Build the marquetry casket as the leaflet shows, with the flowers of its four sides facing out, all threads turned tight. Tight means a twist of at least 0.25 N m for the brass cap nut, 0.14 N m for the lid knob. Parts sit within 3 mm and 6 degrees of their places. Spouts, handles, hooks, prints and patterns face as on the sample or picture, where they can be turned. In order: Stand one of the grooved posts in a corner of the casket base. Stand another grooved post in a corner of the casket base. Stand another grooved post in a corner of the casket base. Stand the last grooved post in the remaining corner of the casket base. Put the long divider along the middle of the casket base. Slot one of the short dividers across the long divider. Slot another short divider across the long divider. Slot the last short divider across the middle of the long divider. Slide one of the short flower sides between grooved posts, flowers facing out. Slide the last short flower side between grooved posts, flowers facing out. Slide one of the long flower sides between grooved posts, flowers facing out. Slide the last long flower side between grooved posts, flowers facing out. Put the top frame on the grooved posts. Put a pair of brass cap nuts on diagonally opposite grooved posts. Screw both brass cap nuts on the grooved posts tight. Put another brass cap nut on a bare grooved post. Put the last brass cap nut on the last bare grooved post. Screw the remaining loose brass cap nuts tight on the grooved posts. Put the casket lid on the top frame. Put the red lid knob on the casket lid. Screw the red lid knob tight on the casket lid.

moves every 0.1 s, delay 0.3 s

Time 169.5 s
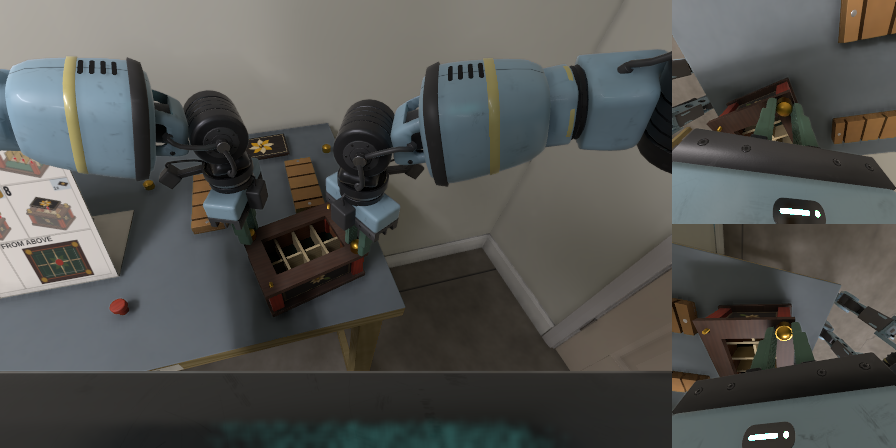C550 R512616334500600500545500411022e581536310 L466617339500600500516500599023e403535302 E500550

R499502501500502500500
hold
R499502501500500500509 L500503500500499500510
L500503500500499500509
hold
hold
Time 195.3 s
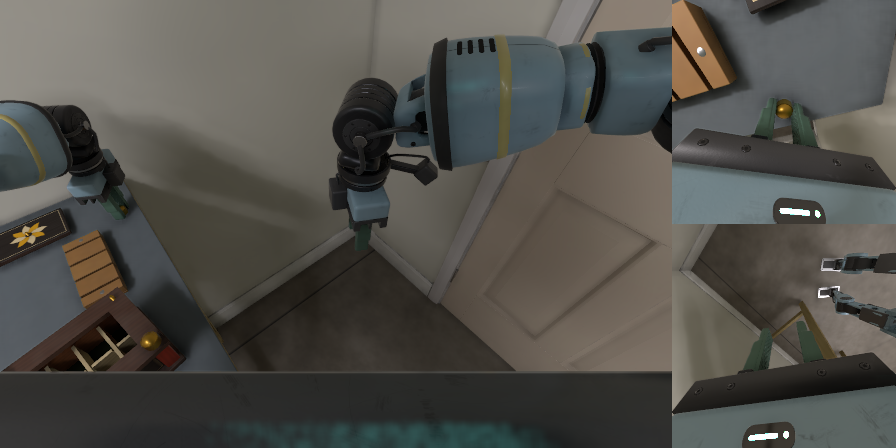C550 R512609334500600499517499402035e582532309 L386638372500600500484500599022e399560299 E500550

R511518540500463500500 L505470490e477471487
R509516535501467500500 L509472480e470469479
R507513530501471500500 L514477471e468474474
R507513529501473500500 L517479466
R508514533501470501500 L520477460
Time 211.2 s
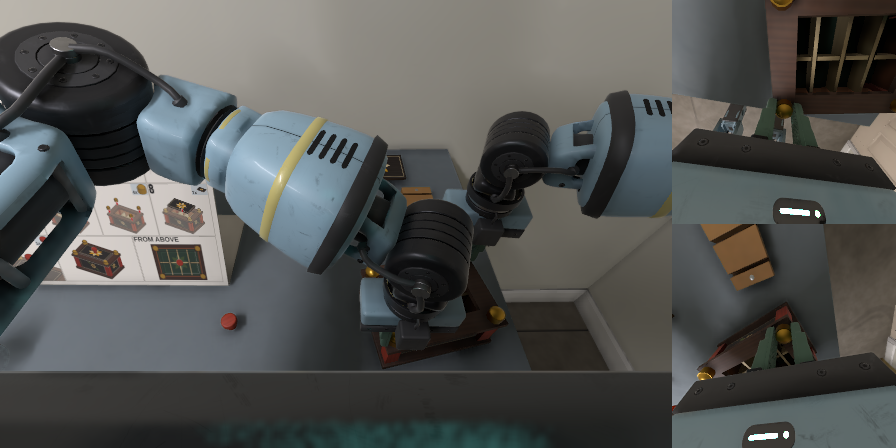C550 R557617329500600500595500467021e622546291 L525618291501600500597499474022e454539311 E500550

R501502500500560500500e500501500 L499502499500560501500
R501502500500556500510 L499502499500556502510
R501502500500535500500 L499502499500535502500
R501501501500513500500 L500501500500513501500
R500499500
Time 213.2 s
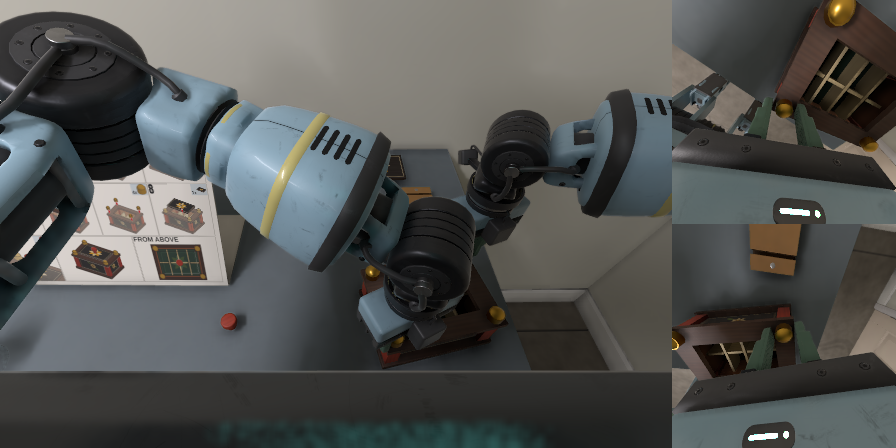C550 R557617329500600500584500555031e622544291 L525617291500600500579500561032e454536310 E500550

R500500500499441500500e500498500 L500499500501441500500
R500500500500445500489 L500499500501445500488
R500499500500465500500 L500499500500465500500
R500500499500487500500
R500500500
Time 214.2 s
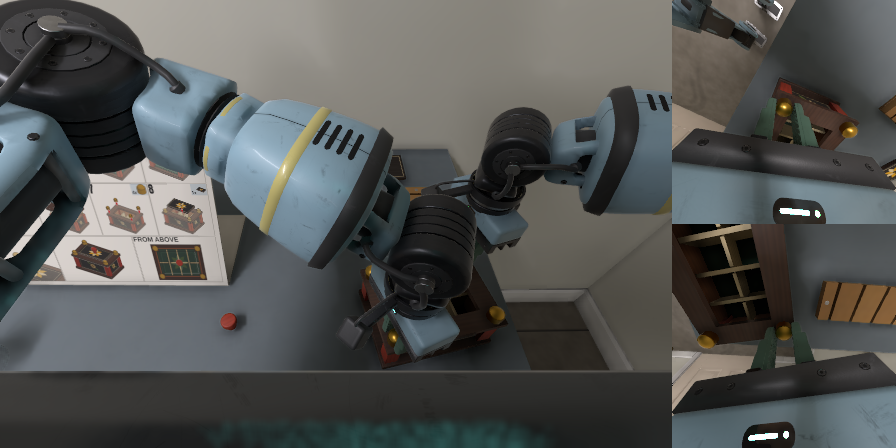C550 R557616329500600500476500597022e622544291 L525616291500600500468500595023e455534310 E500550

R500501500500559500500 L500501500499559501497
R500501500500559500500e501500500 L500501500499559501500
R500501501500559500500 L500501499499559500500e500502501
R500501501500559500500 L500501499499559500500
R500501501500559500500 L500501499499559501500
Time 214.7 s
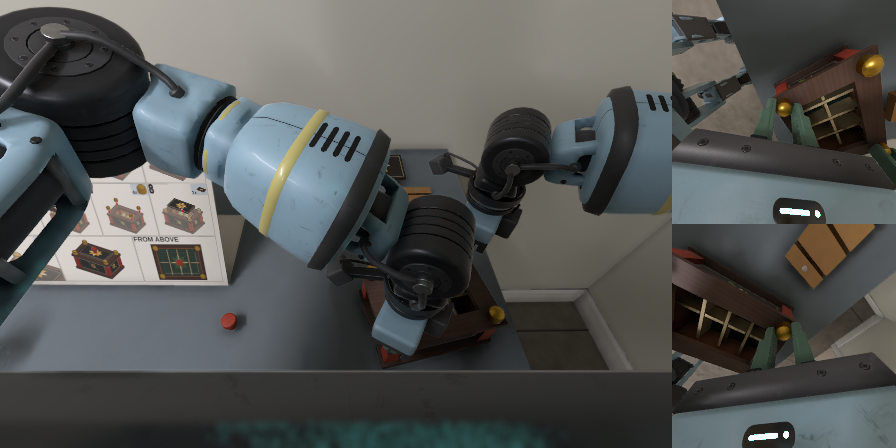C550 R557616329500600500572500569022e622544291 L525616291500600500567500574023e454536310 E500550

R501501501500559500500e500500500 L500501499499559501497
R501501501500560500500 L500501499499560501500
R501501501500560499500 L500501499499560501500
R501501501500559499500 L500501499499559501500e499501500
R501501501500559500500 L499501499499559501500
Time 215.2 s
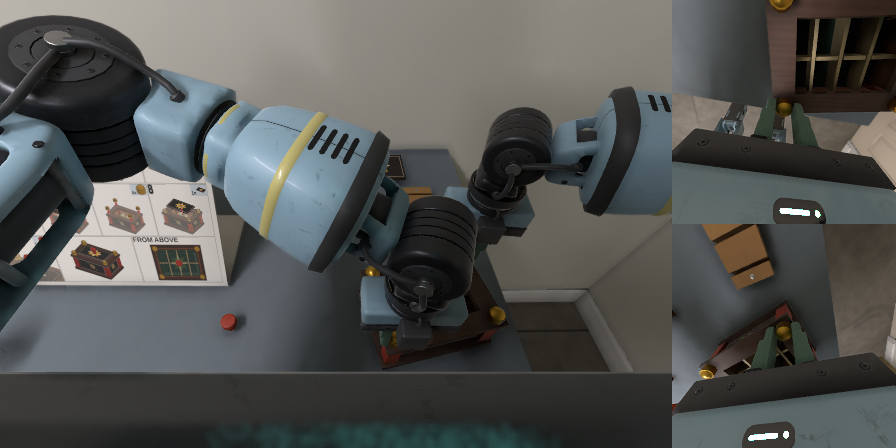C550 R557616329500600500594500467022e622544290 L525616291500600500597500474023e454537310 E500550

R501501500500559500500e500499499 L499501499499559501500
R501501500500555499500 L500501499499555501500
R500501500500535499500 L500501500499535500500
L500501500500513500500
R500500500500502500500
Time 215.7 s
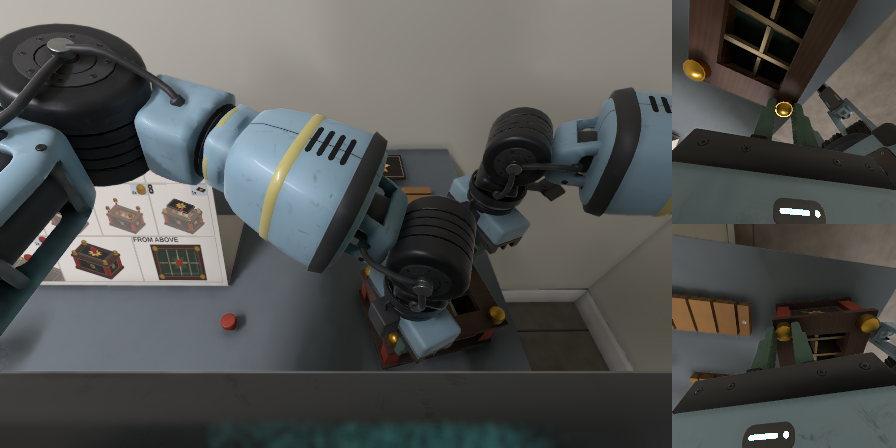C550 R557616329499600500514500401021e622545291 L525616291500600500521500402023e453539310 E500550

L500501499500500500497
L500501499500499500497
L500501500500499500497
R500501500500500500510 L500501500500500500509
hold
hold
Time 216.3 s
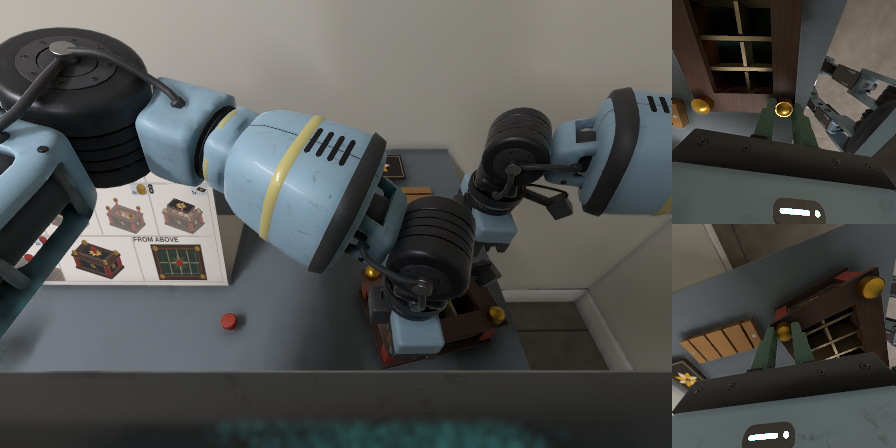C550 R557616329500600500493500400021e622545291 L525616291500600500500500400023e453539310 E500550

L500500500
R500499500500495500500 L500500500500495500500
R500499500500475500500 L500500500500475500500
R500500500500454500500 L500500500500454500500e501497500
R500501500500443500500e500498501 L500500500500443500500
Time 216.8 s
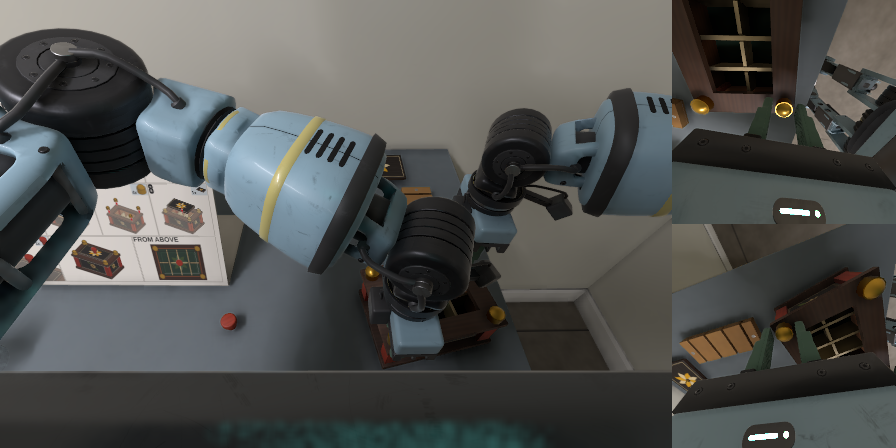C550 R557616329500600500493500400031e622545291 L525617291500600500501500400032e453539310 E500550

R500500500500441500500 L500500500500441500500
R500499500500441500500 L500500500501441499500
R500500500500441501500e500498499 L500499500501441499500
R500501500500441501500 L500500500500441499500
R500500501500441500500 L500500500500441500500
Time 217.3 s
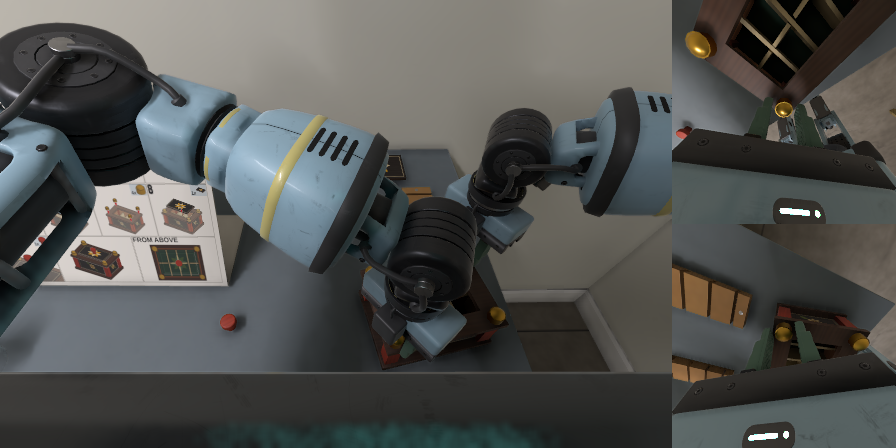C550 R557616329500600500574500433031e622544290 L525616291500600500579500438032e454538310 E500550

R500501500500441500500 L499501500500441500500e502496500
R500499500500441500500 L500500500501441500500
R500499500500441500500e500497500 L500500500501441500500
R500499500500441501500 L500499500500441499500
R500500500500441501500 L500499500500441499500
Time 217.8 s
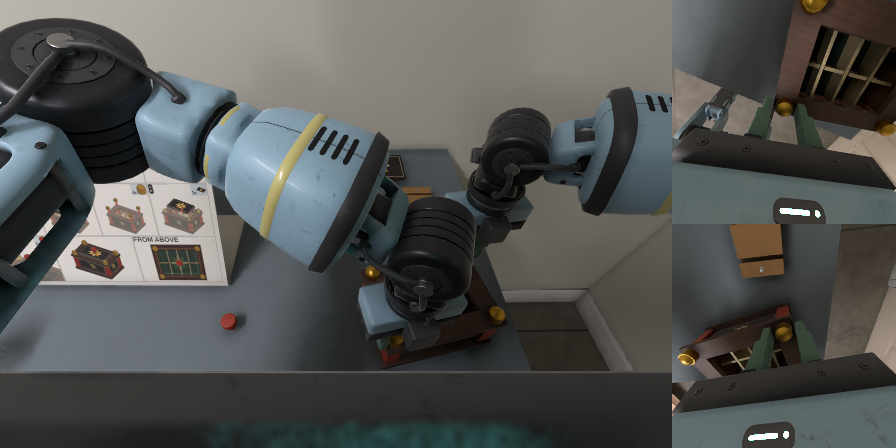C550 R557616329500600500594500535031e622545290 L525616291500600500591500542032e454536310 E500550

R500501500500441500500e500499500 L500500500500440499500
R500500500500441500500 L501500500501440500500
R500500500500445500488 L500500500501445500488
R500501500500465500500 L500500500500466500500
R500500500500487500500 L500500500500487500500
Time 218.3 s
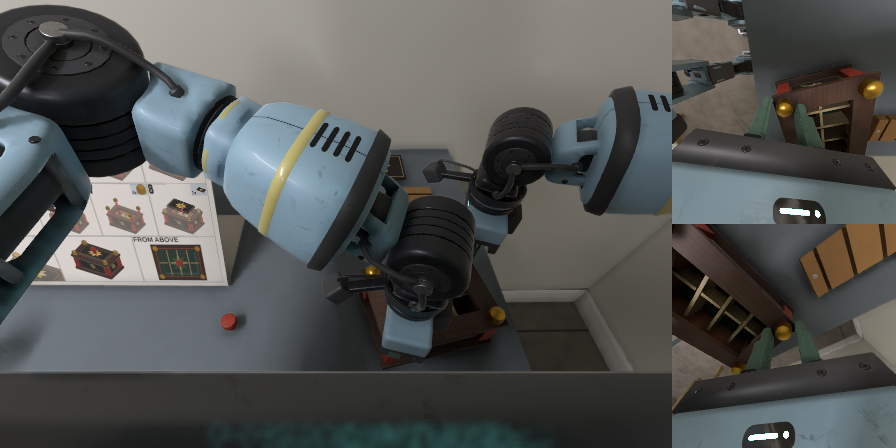C550 R557616329500600500511500599031e622544291 L525616291500600500503500600032e455535310 E500550

hold
R500500500500504500500 L500500500500504500500
R500500500500525500500e500497500 L500500500500525500500e500499500
R500500500500547500500 L500500500500547500500
R500500500500557500500 L500501500499557500500
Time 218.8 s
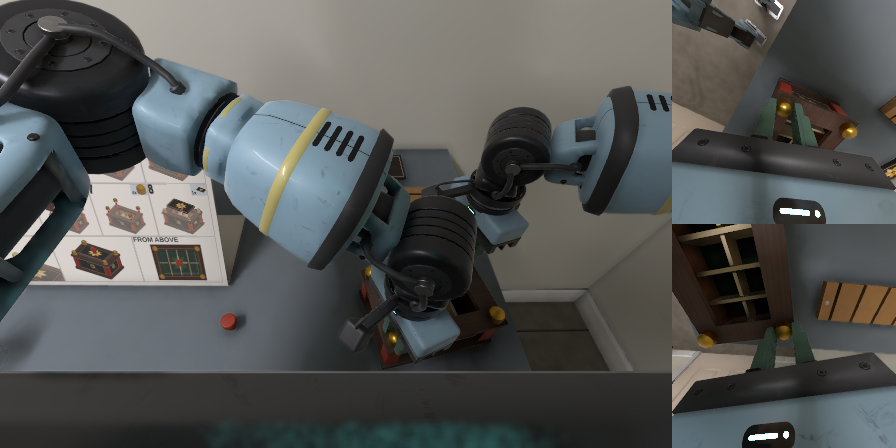C550 R557616329500600500470500595023e622544291 L525616291500600500463500593022e455534310 E500550

R500500500500559500500 L500501500499559501500
R500500501500559500500e500499500 L500501500500559501500e500502500
R500500501500559500500 L500501500500559500500
R500500501500559500500 L500501500499560500500
R500500501500559499500e500500500 L499501500499560501500
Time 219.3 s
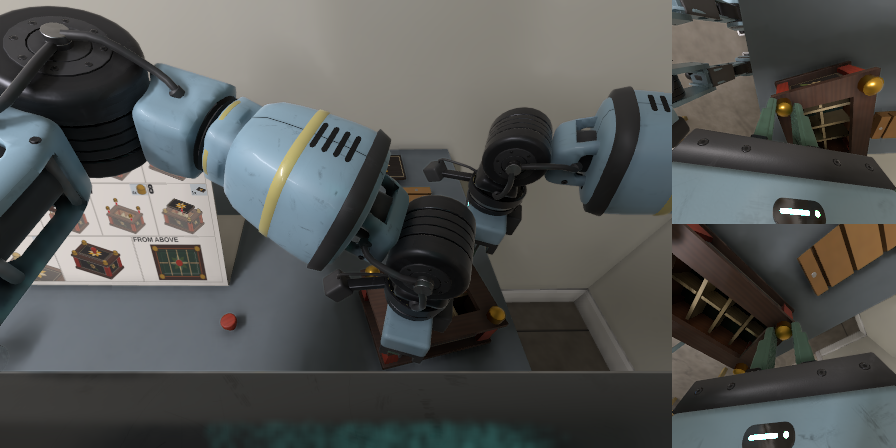C550 R557616329500600500556500583023e622544290 L525616291500600500549500587022e455536310 E500550

R500500501500559499500 L499501500499559501500
R501500501500559500500 L499501500499559501500
R501500501500559499500e500499500 L499501500499559501500e501501501
R501500501500560499500 L500501500500559501500
R501500501500560499500 L499501499500559501500
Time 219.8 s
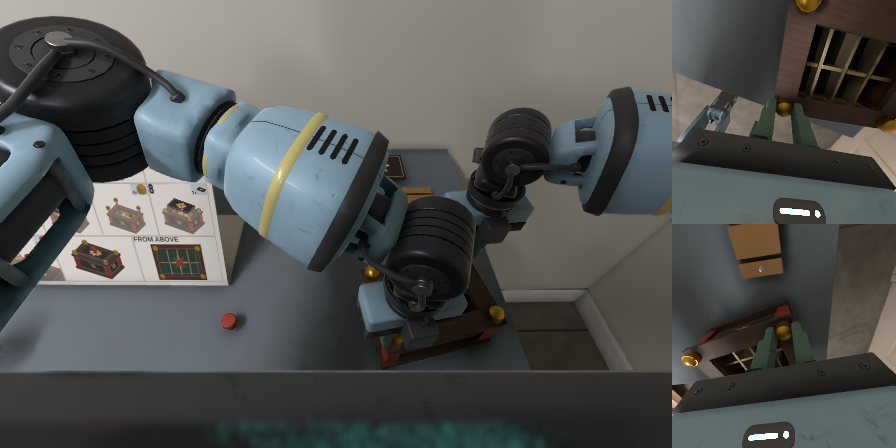C550 R556616329500600500599500488023e622545291 L525616291501600500600499496022e453538310 E500550

R501500501500559499500e500499500 L499501499499559501500
R501500501500559499500 L499501499499559501500
R501500501500555499500 L499501499499555501500
R502500500500535499500 L500501499500535501500
R502500500500513500500 L500501499500513500500
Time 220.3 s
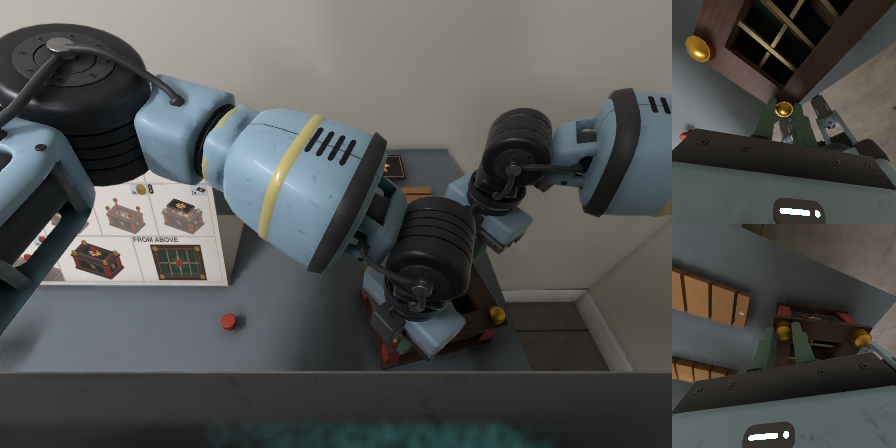C550 R556616329500600500535500406023e622545290 L525616291500600500542500409022e453539310 E500550

hold
hold
R501500501500500499510 L499501499500500501509
R501500501500500499509
L500500500
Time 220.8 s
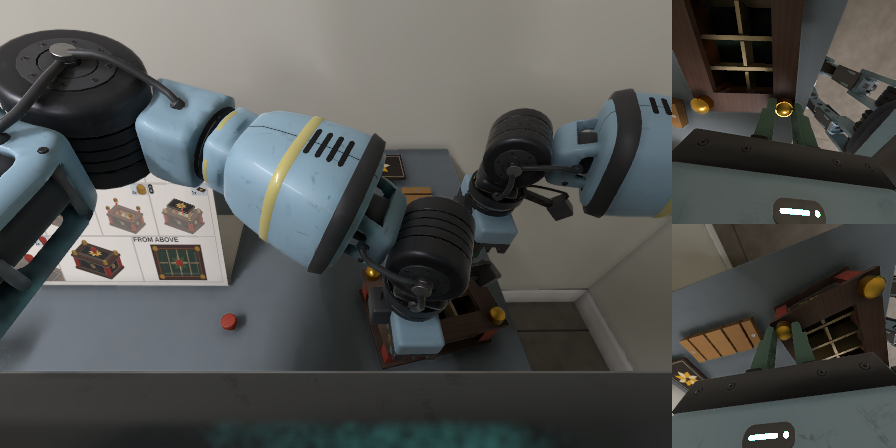C550 R557616329500600500493500400023e622545290 L525616291501600500501500400022e453539311 E500550

hold
R500500500500495500500 L500500500500495500500
R500500500500475500500e500497500 L500500500500475499500e500497500
R500500500500454500500 L500500500500454499500
R499500499500443500500 L500499500500443500500
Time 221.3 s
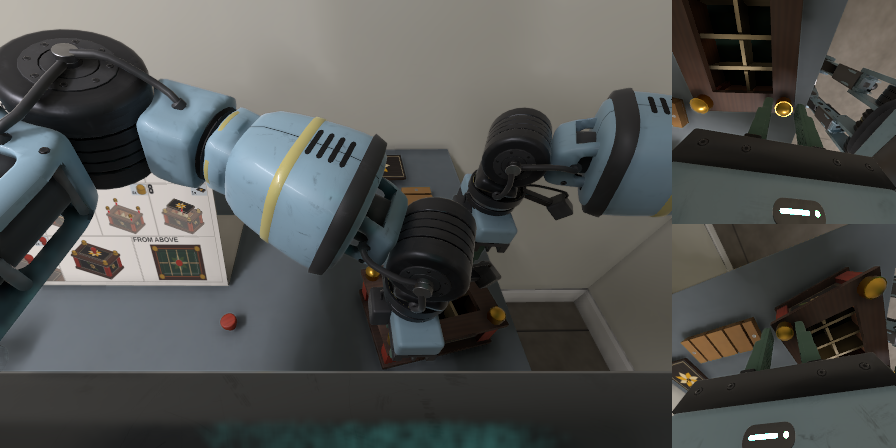C550 R557616329500600500493500400032e622545290 L525617291500600500501500400031e453539310 E500550

R500500499500441500500 L500500500500441500500
R500500500500441500500e500497500 L501500500501441499500
R500500501500441500500 L500500500501441499500e501495499
R500500500500441500500 L500500500500441500500
R500500500500441500500 L500500500500441500500
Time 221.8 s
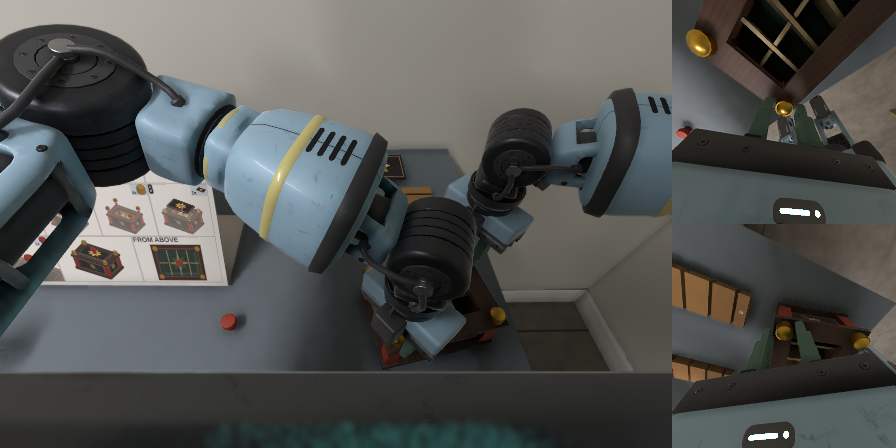C550 R557616329500600500574500432032e622544290 L525617291500600500579500438031e454538310 E500550

R500500500500441500500 L500500500500441500500
R500500500500441500500e500498500 L500499500501441499500
R500500500500441500500 L500500501501441499500
R500499500500441500500 L500500500500441500500e501495499
R500500500500441500500 L500500500500441500500
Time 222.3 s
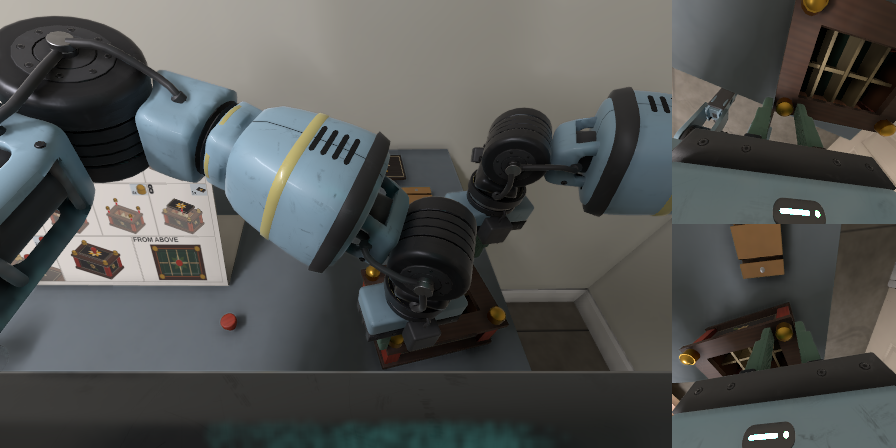C550 R557616329500600500594500535032e622544291 L525616291500600500591500542031e454537310 E500550

R500500500500441500500 L500499500501441499500
R500501500500441500500e500498501 L500500500501441499500
R500500500500445500488 L500500500500445500488
R500500500500465500500 L500500500500465500500
R500499500500487500500 L500499500500487500500
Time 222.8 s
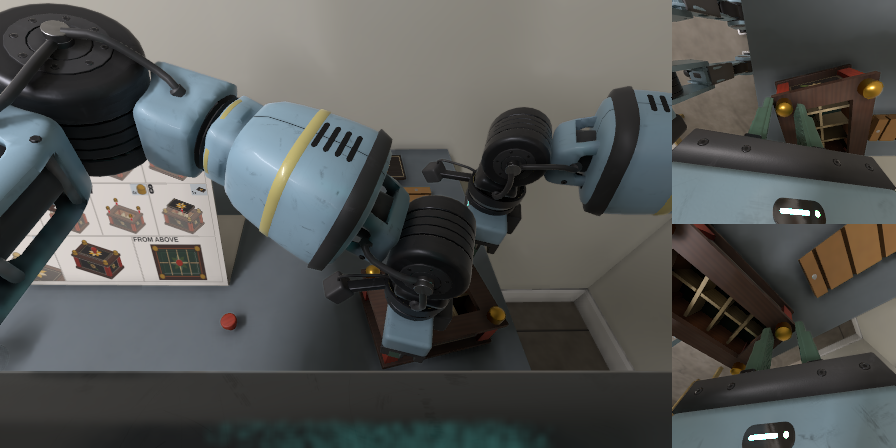C550 R557616329500600500512500599032e622544291 L525616291500600500504500600031e454535310 E500550

hold
R500499500500504500500 L500500500500504500500
R500499500500525500500 L500500500500524500500e501498499
R500500500500547500500 L500500500500547500500
R500500500500557500500e500499500 L500500500500557500500
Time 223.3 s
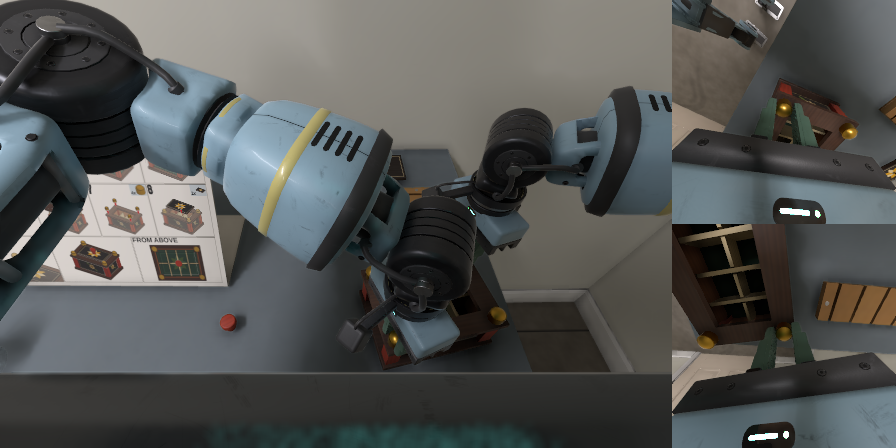C550 R557616329500600500470500595022e622544290 L525616291500600500463500593022e455534309 E500550

R500500500500559500500 L500500499499559500500
R500500500500559500500 L500500499499559501500
R501500500500559500500e500500500 L500500499500559501500
R501500500500559500500 L500500499500560500500
R500500500500559500500 L500500499499560500500e499501500
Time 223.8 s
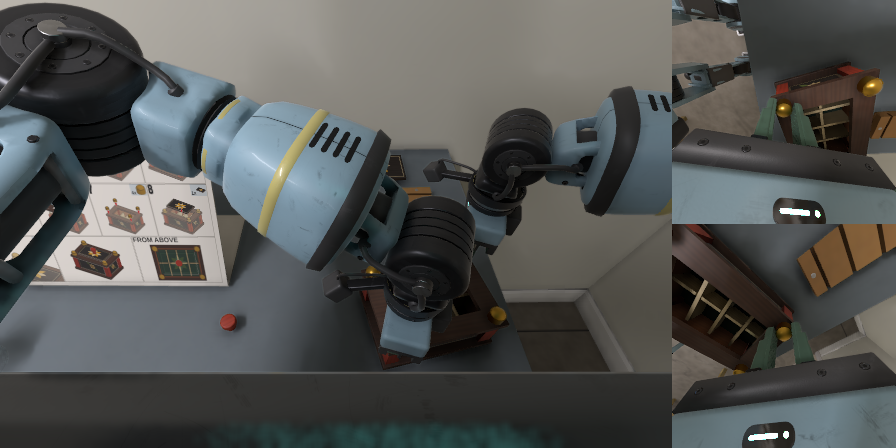C550 R557616329500600500556500583022e622544290 L525616291500600500549500587022e454536310 E500550

R500500500500559500500 L499500499499559501500
R500500500500559500500e499499500 L499500499499559501500
R500500500500560500500 L499500499499559501500
R500500500500560500500 L499500499499559501500
R500500500500559500500 L499500499499559501500
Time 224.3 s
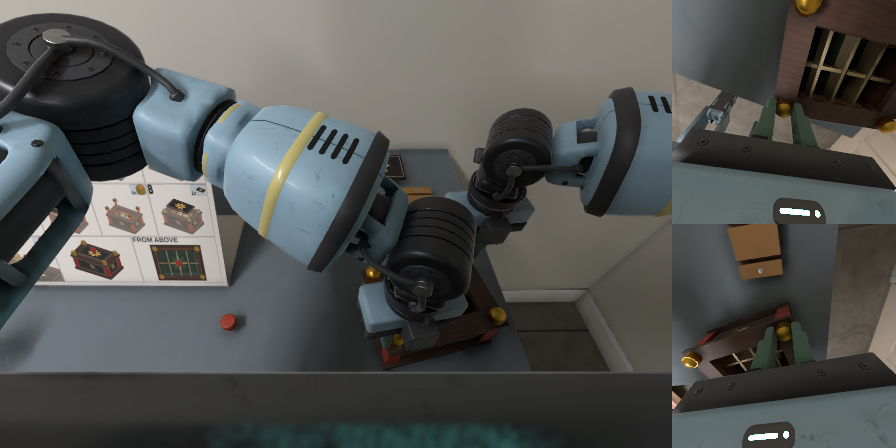C550 R557616329500600500599500488022e622544290 L525616291501600500600499496022e454537310 E500550

R500500500500559500500e500499501 L499500499500559501500
R500500501500559500500 L499500499500559501500e501499500
R500500501500555500500 L499500500500555501500
R500500501500535500500 L499500500500535501500
L499500500499513501500
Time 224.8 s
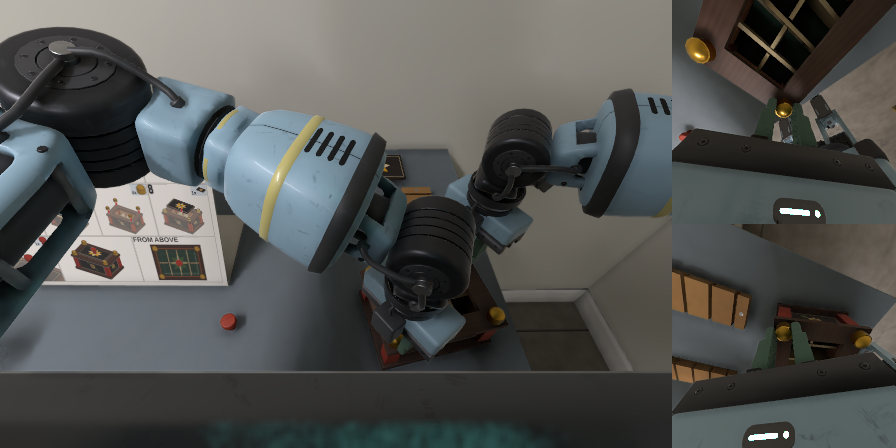C550 R557616329500600500534500406022e622544290 L525616291501600500542500409022e453539310 E500550

R500500501500502500500
L499500500500500500500
hold
hold
R500500501500499500509 L499500500500499501509
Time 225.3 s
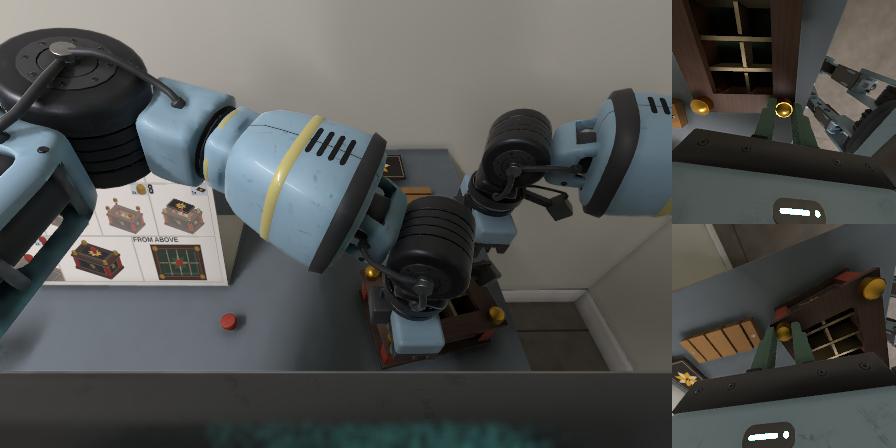C550 R557616329500600500493500400022e622545291 L525616291500600500500500400022e453539311 E500550

hold
R500500500 L500500500500500500500
hold
R500500499500496500500 L500500500500496500500
R500500500500476500500 L500500500500475500500
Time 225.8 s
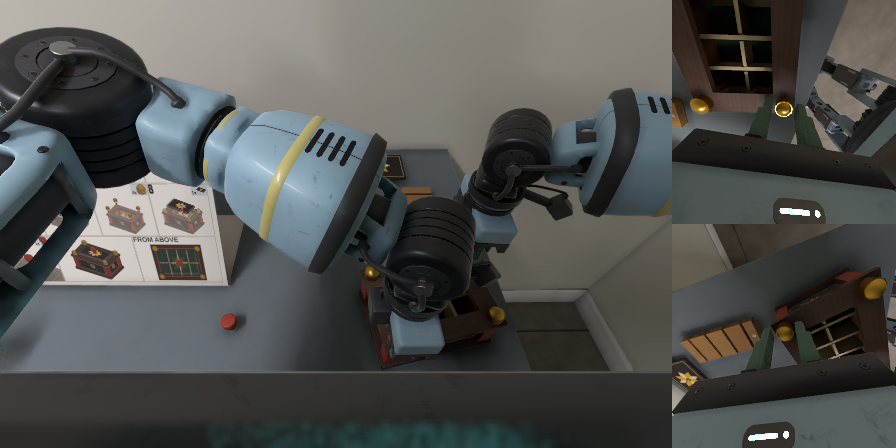C550 R557616329500600500493500400031e622545290 L525616291500600500501500400031e453539310 E500550

R500500500500454500500 L500500500500454500500
R500500500500443500500e499497501 L500500500501443500500
R500499500500441500500 L500500500501441500500e501495499
R500499500500441500500 L500500500501441499500
R500500500500441500500 L500499500501441499500
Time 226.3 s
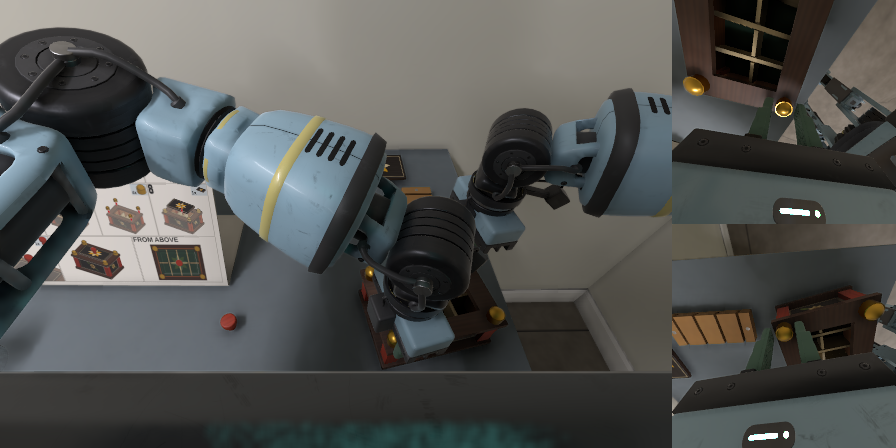C550 R557616329500600500538500407031e622545290 L525617291500600500545500411031e454539310 E500550

R500501500500441500500 L500500500500441499500
R500500500500441500500 L500500500500441499500
R500500500500440500500e500497500 L500500500500441500500e502495500
R500500500500440500500 L500500500500441500500
R500499500500441501500 L500500500501441500500
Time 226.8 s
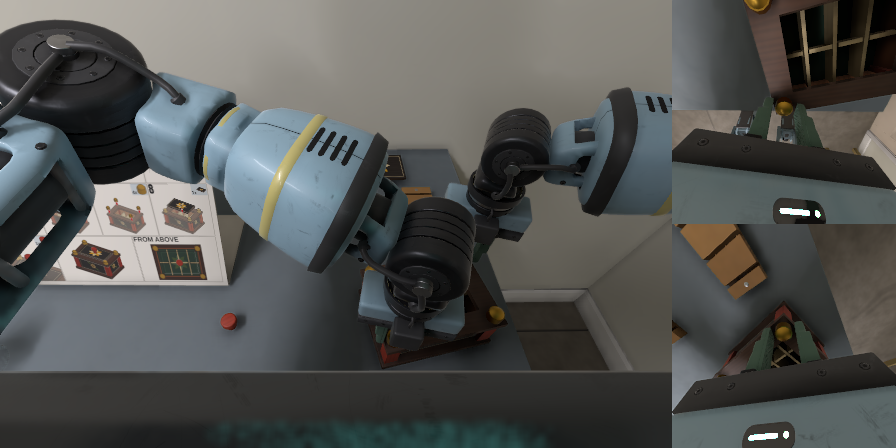C550 R557616329500600500600500491031e622545291 L525616291500600500600500499031e454538310 E500550

R500499500500441501500 L500499500501441499500
R500500500500441500500e500497500 L501499500500441499500
R500500500500441500500 L500500501500440499500
R500500500500441500500 L500500500500440500500
R500500500500445500488 L500500500501445500489e503494498
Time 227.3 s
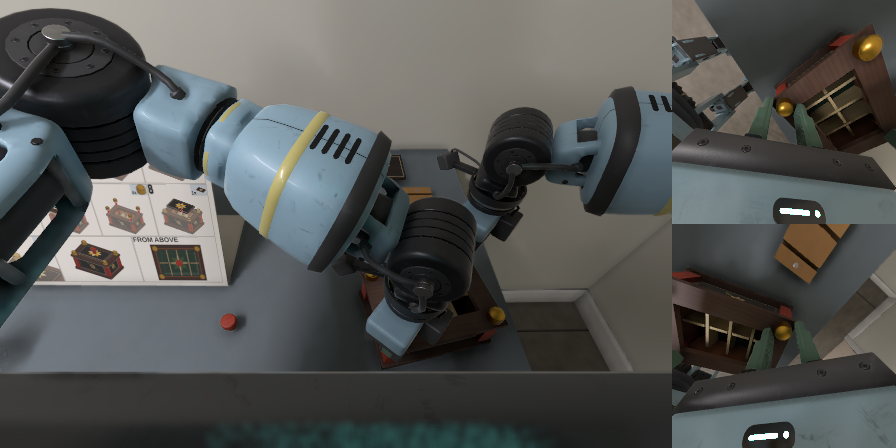C550 R557616329500600500552500585031e622544291 L525616291500600500546500589031e454535310 E500550

R500500500500465500500 L500500500501466500500
L500500500500487500500
R500500500500498500500
R500500500500504500500 L500500500500504500500
R500500500500525500500 L500500500500525500497
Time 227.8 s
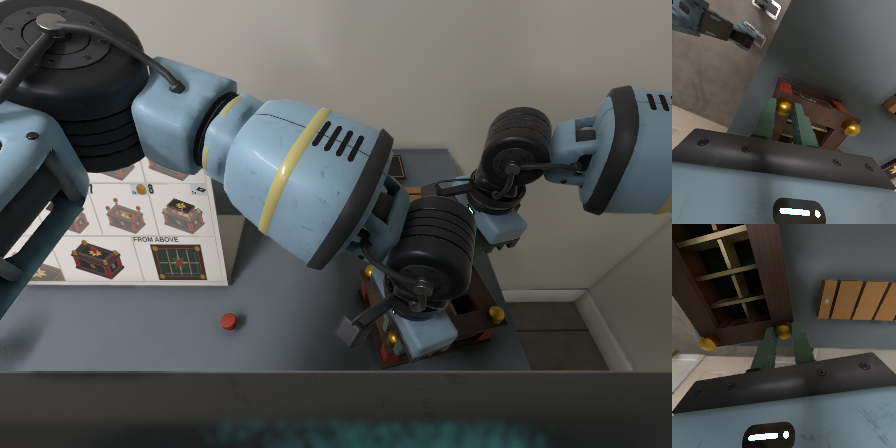C550 R557616329500600500470500595022e621544291 L525616291500600500463500593023e455534310 E500550

R500500500500547500500e500499500 L500500500500547500497
R500500500500557500500 L500500500499557501497
R500501500500559500500 L500500500499559501497
R500501500500559500500e500499500 L500501500499559500500e499502501
R501501500500559500500 L500501500499559500500
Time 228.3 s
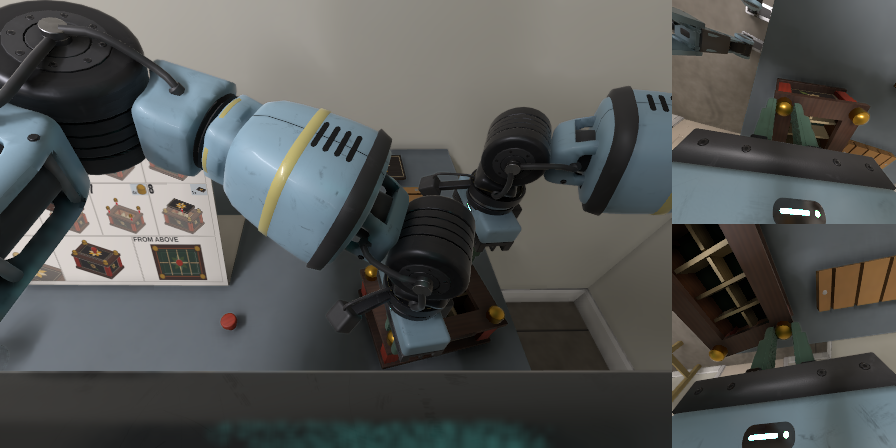C550 R557616329500600500515500599022e622544291 L525616291500600500507500600023e454535310 E500550

R501501501500559500500 L500501500499559500500
R501501501500559500500 L500501500500559501500
R501501501500559499500e499499501 L500501500500560501500
R501501501499559499500 L500501500499560501500
R501501501500560500500 L500501500499559501500
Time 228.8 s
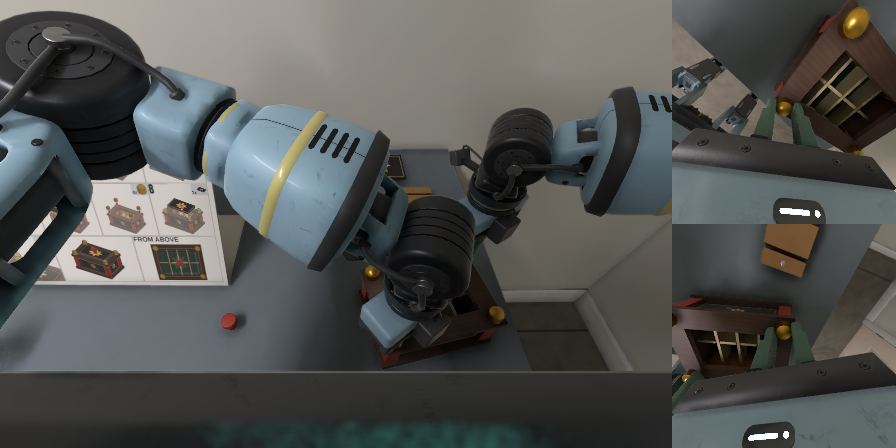C550 R557616329500600500595500532022e622545290 L525616291501600500592499539023e454537310 E500550

R501501501500560500500e500500500 L500501500499559501500e500500500
R502501501500559499500 L500501500500559501500
R502501501500559499500 L500501500500559501500
R502501501500559499500 L500501500499559501500
R502500501500555499500e500499500 L500501500499555501500
